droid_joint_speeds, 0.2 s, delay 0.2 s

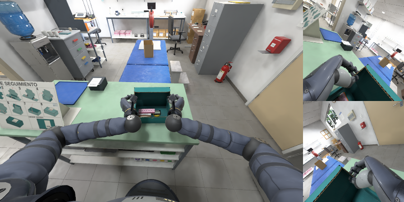R joints 48 29 -76 115 -19 -91 158, 579 -64 163, 81 46 -38, 49 -87 0, 0, tips 16 39 124, 24 55 125, 6 54 126, -10 43 56, -22 42 51. L joints 45 36 -75 122 -20 -102 163, 556 149 163, 89 -27 -37, -30 -95 0, 1, tips 17 -38 124, 25 -54 126, 7 -53 125, -10 -43 56, -22 -42 51. Torso joints 747. Base. Head 5 47. Camera 127 7 599, 69 6 -73, 9 -100 0

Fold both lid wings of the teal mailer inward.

[-0.60, -0.03, 0.14, -0.20, -1.00, 0.36, 0.53, 1.00, 0.000, 0.000, 0.000, -0.002, 0.007, 0.002, 0.000, -0.003, -0.005, 0.000, 0.000, 0.000, 0.000, 0.000, 0.000, -0.80, -0.13, 0.34, -0.23, -1.06, 0.44, 0.33, 1.00, 0.000, 0.000, 0.000, 0.000, 0.000, 0.000, 0.000, 0.000, 0.000, 0.000, 0.000, 0.000, 0.000, 0.000, 0.000, 0.001, 0.000, 0.000, 0.00, 0.00, 0.00]
